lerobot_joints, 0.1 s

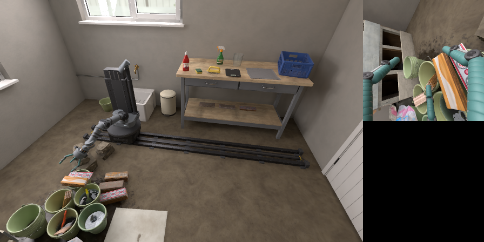R joints -46 59 65 51 -79 40 -72, 810 -190 371, 52 -65 -55, -85 -33 -41, 128. Torso joints 136. Base. Camera 1688 1021 1704, -78 -11 -61, -14 99 0
{"j1.pos": -46.5, "j2.pos": 59.2, "j3.pos": 64.9, "j4.pos": 51.3, "j5.pos": -79.2, "j6.pos": 39.6, "j7.pos": -72.1, "grip.pos": 100, "t1.pos": 136.0, "forward.pos": 0.0, "left.pos": 0.0, "turn_left.pos": 0.0}

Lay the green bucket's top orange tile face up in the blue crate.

{"j1.pos": -46.2, "j2.pos": 58.9, "j3.pos": 64.2, "j4.pos": 51.6, "j5.pos": -78.8, "j6.pos": 39.8, "j7.pos": -72.7, "grip.pos": 100, "t1.pos": 112.2, "forward.pos": 0.0, "left.pos": 0.1, "turn_left.pos": 0.0}
